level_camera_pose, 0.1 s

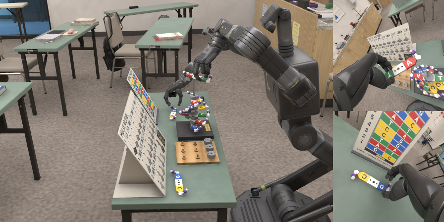R 18 767 1812, 0 100 0, -98 0 19, 38, tips 15 20 125, 24 73 125, 7 74 126, -10 41 66, -22 39 59. L 138 500 1462, -2 100 2, 81 0 58, 21, tips 15 -27 124, 24 -63 125, 6 -63 125, -10 -42 56, -22 -41 51. Base. Camera 821, -1 41 91, 100 3 0
R504692703500600500402500519038t500500500i500500500m500500500r500500500l500500500 L535625615498600502581500558021t500500500i500500500m500500500r500500500l500500500 B500500500

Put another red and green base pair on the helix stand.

R504692703500600500402500519039i500501500 L533621624498600503579500561006t502479493i499510497m499510496
